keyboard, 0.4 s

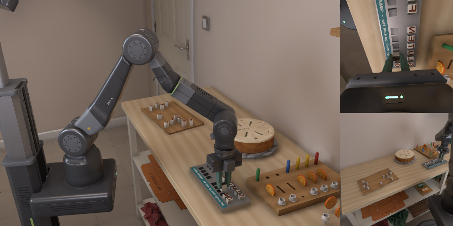R 155 737 994, 0 100 1, 93 0 36, 19. Base. Camera 802, -2 42 91, 100 4 0

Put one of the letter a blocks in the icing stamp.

> f6 x7
